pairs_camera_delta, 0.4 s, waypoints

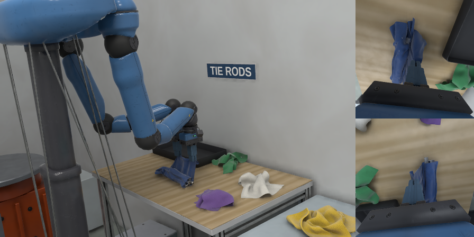R 67 177 1844, 10 97 21, -80 20 -57, 2. L 1 164 1936, 10 97 21, 80 -21 57, 2. Base. Camera 1544, -9 -97 -22

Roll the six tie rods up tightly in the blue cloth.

R: position x=+1 y=+1 z=+0 rotation rx=-0.1 ry=+0.0 rz=+0.0 grip=+3 | L: position x=+1 y=-1 z=-1 rotation rx=+0.0 ry=+0.0 rz=+0.1 grip=+1 | base forward=+0 left=+0 turn_left=+0.0
